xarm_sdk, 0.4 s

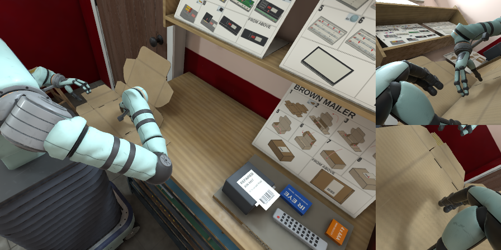R 360 -35 874, 12 2 -99, 4 100 2, 81, tips 13 -11 103, 18 89 104, 3 89 105. L 264 169 916, 27 -70 -66, -54 46 -71, 50, tips 13 -8 104, 18 -70 106, 3 -71 106. Base. Camera 46 -661 1536, 52 45 -72, 71 -70 7
right.set_servo_cartesian([359.5, -35.3, 873.6, 178.8, 7.1, 177.4])
right.set_gripper_position(850)
right.move_thumb(12.9, -10.7, 103.1)
right.move_index(17.8, 89.2, 104.2)
right.move_middle(3.4, 89.4, 105.4)
left.set_servo_cartesian([263.6, 169.4, 916.4, -133.1, -14.5, -145.8])
left.set_gripper_position(529)
left.move_thumb(12.5, -7.8, 104.4)
left.move_index(17.9, -70.4, 105.5)
left.move_middle(3.1, -70.7, 105.5)
base.move(0.0, 0.0, 0.0)

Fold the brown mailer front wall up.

right.set_servo_cartesian([354.3, -36.3, 856.2, 178.9, 3.7, 177.4])
right.move_thumb(12.7, -10.3, 103.1)
right.move_index(17.9, 89.2, 104.3)
right.move_middle(3.4, 89.3, 105.8)
left.set_servo_cartesian([197.5, 93.9, 900.8, -122.7, -0.7, -143.4])
left.set_gripper_position(530)
left.move_thumb(12.6, -7.6, 104.4)
left.move_index(18.1, -71.0, 105.5)
left.move_middle(3.1, -70.7, 105.3)
base.move(-0.1, 0.0, 0.0)
